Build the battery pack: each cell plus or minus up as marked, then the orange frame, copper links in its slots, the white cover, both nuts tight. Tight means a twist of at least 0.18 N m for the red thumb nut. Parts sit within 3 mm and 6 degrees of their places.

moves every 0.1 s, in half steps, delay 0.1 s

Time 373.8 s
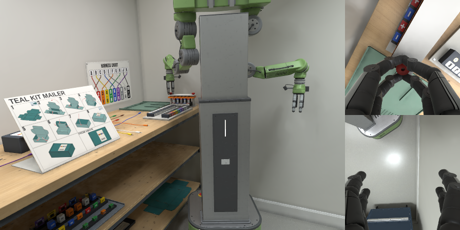C513 R688584629500600500550500586126t518426647i518574647m482574647r482426647e612523643 L489566748500600500502500400000t519503646i518495646m482495647r482506647e511513674

L499498498500612500500
L499498498500612500500t499494497m500510495
L497498497500610500500
L497500497499610502500
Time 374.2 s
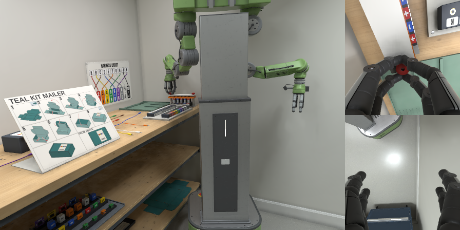C513 R688584629500600500550500586126t518426647i518574647m482574647r482426647e612523643 L489566748500600500421500439000t519503646i518495647m482494647r482506647e511517675

L499498498499612502500m500511495
L499498498500612500500
L498500499500610500500
L498498499500610500500
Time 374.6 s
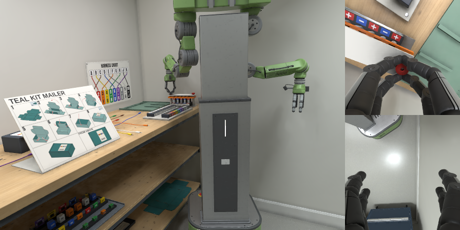C513 R688584629500600500550500586126t518426647i518574647m482574647r482426647e612523643 L489566748500600500400500508000t519503646i518494647m482494647r482505647e510520675

L499498498499610502500
L499498498499612502500
L499500498500612500500
L499500498500612500500t500493497i500514493m500512494r500488494
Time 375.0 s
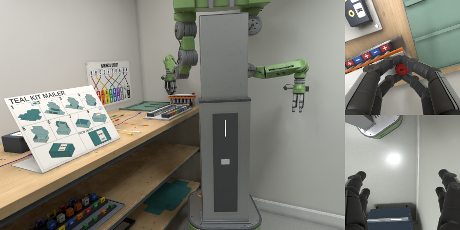C513 R688584629500600500550500586126t518426647i518574647m482574647r482426647e612523643 L489566748500600500439500579000t519503646i518493648m482494647r482505647e510523676

L499498498500610500500
L499498498500610500500t500494497i500513494m500511495r500490495
L497498497500612500500t499500498i500505496m500503497r500497497
L497498497500588500500t499508500i500496498m500495499r500506499
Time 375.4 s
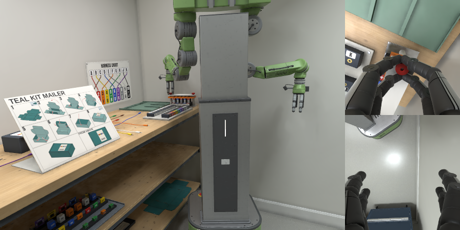C513 R688584629500600500550500586126t518426647i518574647m482574647r482426647e612523643 L489566748500600500517500598000t519504646i518493648m482494647r482506647e510525677

L498498499500542500500t499510500i500493499m500492500r500508500
L498498499r500508500
Lm500494501r500506501
Lr500502500
